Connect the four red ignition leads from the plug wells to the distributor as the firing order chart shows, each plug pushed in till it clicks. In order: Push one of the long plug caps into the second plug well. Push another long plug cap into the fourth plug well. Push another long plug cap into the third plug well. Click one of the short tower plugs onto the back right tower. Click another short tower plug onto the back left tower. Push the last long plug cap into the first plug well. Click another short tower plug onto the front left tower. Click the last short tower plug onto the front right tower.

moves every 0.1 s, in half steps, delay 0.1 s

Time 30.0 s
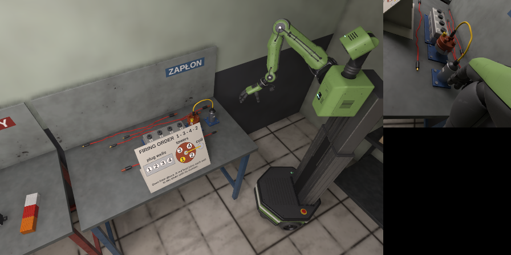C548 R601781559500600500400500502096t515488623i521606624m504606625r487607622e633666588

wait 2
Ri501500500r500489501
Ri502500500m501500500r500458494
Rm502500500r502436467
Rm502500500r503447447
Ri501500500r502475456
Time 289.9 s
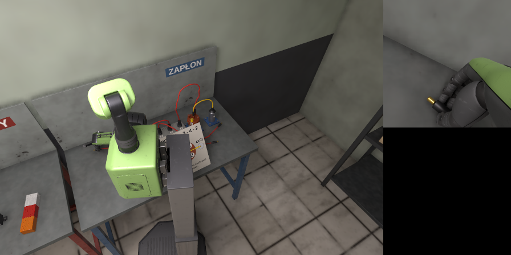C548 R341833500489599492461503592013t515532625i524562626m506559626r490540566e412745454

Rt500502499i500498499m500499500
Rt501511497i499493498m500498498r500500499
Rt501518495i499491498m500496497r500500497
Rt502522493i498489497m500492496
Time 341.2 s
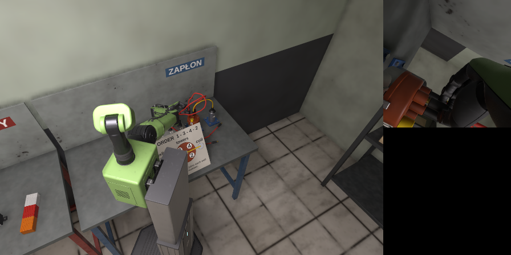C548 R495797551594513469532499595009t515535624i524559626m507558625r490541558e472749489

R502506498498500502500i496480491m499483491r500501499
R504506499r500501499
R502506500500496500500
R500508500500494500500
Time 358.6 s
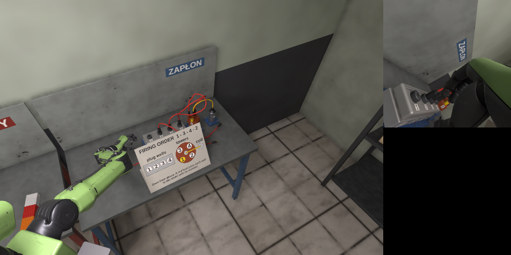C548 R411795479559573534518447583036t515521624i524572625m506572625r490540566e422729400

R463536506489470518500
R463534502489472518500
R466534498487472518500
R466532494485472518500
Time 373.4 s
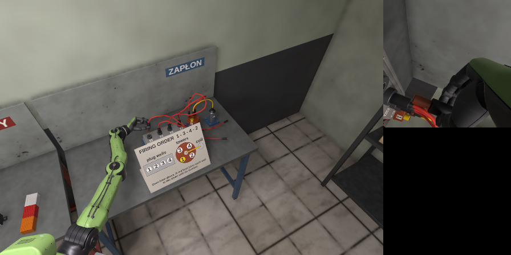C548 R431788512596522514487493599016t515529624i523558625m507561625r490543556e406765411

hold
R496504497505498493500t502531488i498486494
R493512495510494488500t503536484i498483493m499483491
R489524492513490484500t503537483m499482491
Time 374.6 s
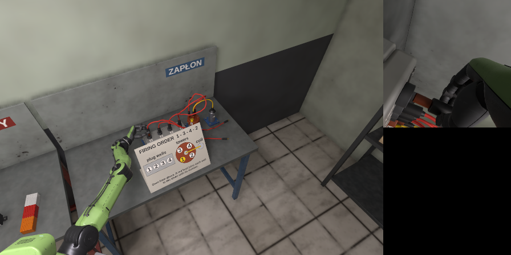C548 R429798510595506529472486595015t515529624i522559625m506560625r490543556e413766409

hold
hold
hold
hold
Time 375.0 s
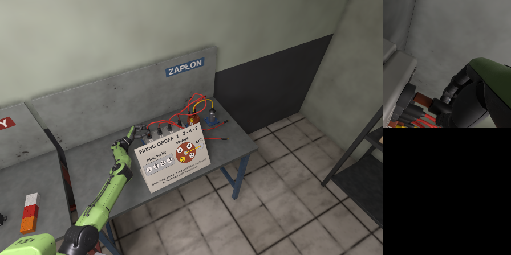C548 R429798510595506529472486595015t515529624i522559625m504560624r490543556e413766409

R500500500498502498500
R500500500492502497500t502537482
R500502500490502498500
R500504498492502499500
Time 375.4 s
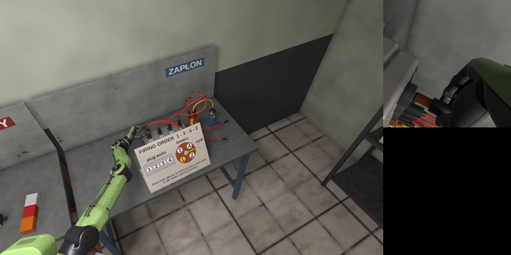C548 R429799510596506528472489596015t515529624i522559625m504560625r490543556e413767409

R500510498494500499500
R498510500498498500500
R498510500500496500500
R500510500500496500500
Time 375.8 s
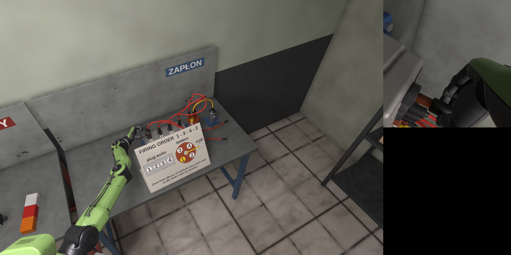C548 R429800510596507528472493596015t515530624i522559625m504560625r490543556e413768409

R500510500500496500500
R500510500
R500512500500498500500t502537483
R502514500500496500500
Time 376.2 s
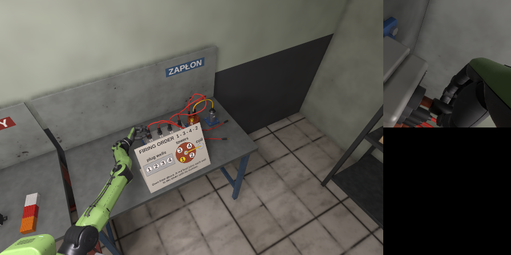C548 R429802510595507531470493595015t514530624i521559625m504560625r490543556e413768409

R500502502500500500500
hold
hold
R500498500
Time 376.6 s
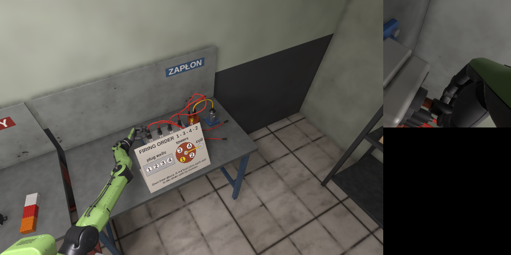C548 R429803510595507531470493595015t514529624i521558625m504560625r490543556e413768409

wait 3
R500502500
R502504500500498500500
R502508500
R502510500498498500500
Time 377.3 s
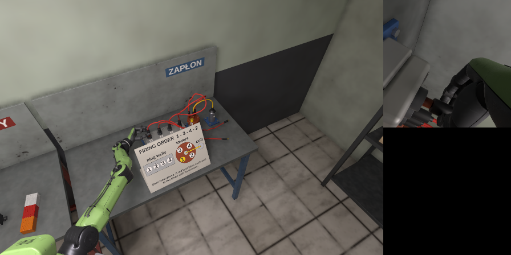C548 R429803510595507532469493595015t514530624i521559625m504560625r490543556e414768409

R504512501498498500500
R504514501
R504514503498498500500
R503514505498496500500
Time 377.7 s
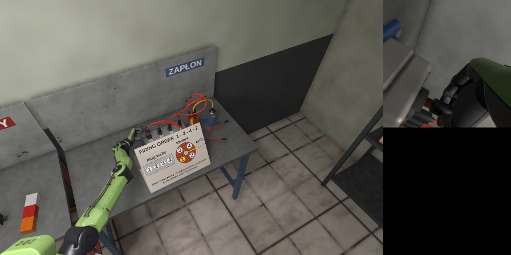C548 R429803510594507533468493594015t513530624i521559625m504560625r490543556e414768409

R501514504
R500516502498498502500
R500516502
R500516498
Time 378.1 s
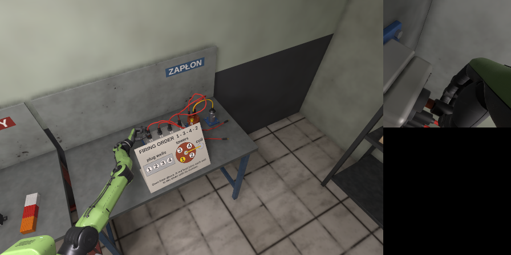C548 R429804510594507534467493594015t511530624i521559625m504560625r490543556e414768409

R502516498498500500500
R506514501
R506514503498498502500
R505516505498496502500
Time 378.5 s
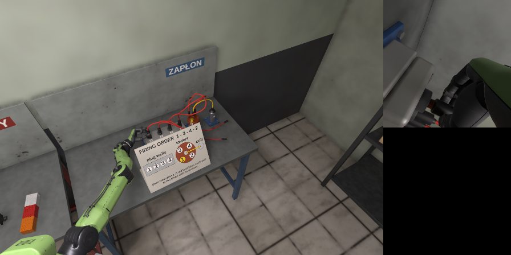C548 R429805510594507534466493594015t511530624i521559625m504560625r490543556e414768409

R501518504
R499518504498496500500
R500518502
R500518500498500502500
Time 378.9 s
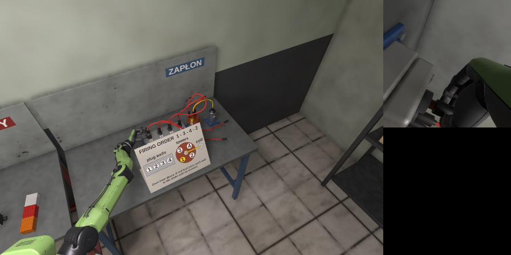C548 R429805510593506536464493593015t509530623i521559625m504560625r490543556e415768409

R502518500t508536484i499481492m501482491
R506520499
R506520501
R506520503496496501500t510536484
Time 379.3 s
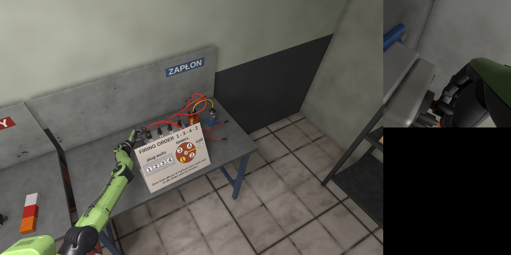C548 R429806510593507536465493593014t509530623i523559625m503561625r490543556e415768409

R503520505
R501522504496496501500
R499524504
R500524500t511537483i497482492m502483491
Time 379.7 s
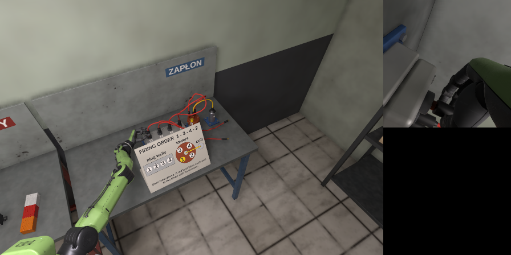C548 R429806510592507538463493593014t508530623i523558625m503560625r490543556e415768409

R502524500
R504524501496500501500
R506520501
R506520503496498501500
